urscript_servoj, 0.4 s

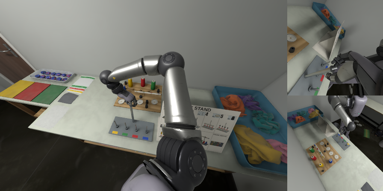R joints 127 45 41 98 123 103 14, 403 -246 252, 1 0 -100, -92 -38 -1, 29, tips 13 19 104, 20 60 105, 6 60 105, -8 34 55. Torso joints 826. Base. Head -45 49. Camera 106 -58 717, 46 -47 -75, -71 -70 0
servoj([2.2235, 0.7782, 0.7115, 1.7162, 2.1503, 1.7988, 0.2471])
rq_move(165)
set_thumb([0.013, 0.019, 0.104])
set_index([0.020, 0.060, 0.105])
set_middle([0.006, 0.060, 0.105])
set_ring([-0.008, 0.034, 0.055])
set_torso([0.826])
set_base([0.000, 0.000, 0.0000])
set_head([-0.7914, 0.8492])

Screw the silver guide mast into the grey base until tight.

servoj([2.3480, 0.8404, 0.6998, 2.1044, 1.6182, 1.7235, -0.4317])
set_middle([0.006, 0.059, 0.105])
set_base([0.000, 0.000, -0.0001])
